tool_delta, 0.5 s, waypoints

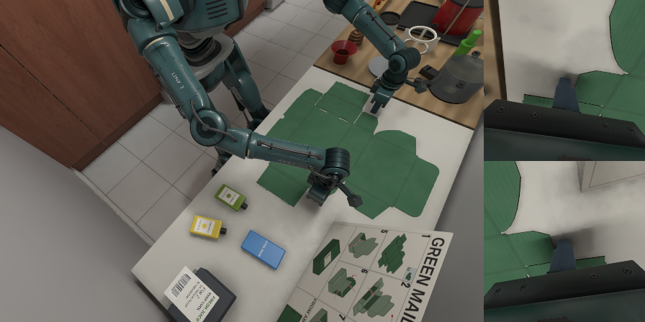R 178 698 257, 1 100 0, -60 0 -80, 0. L 433 698 586, 1 100 0, -61 1 -79, 0. Base. Camera 710, -7 87 49, 100 8 0

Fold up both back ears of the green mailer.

R499486500500499500500 L500513500499499500500 B500500500
